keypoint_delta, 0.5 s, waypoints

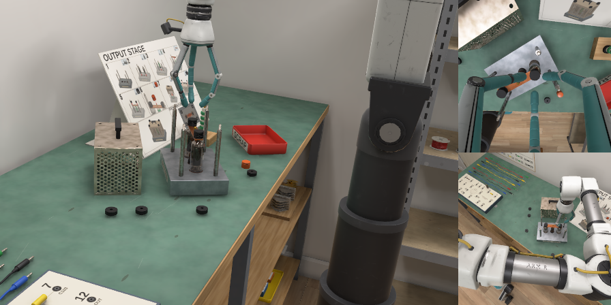R -56 370 1301, 0 100 1, 73 -1 68, 33, tips 0 -23 200, 20 11 200, -20 11 200. Base. Camera 560, 3 36 93, 100 -9 0

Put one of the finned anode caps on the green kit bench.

R500538499503499501495500496t500500500i500500500m500500500 B500501500
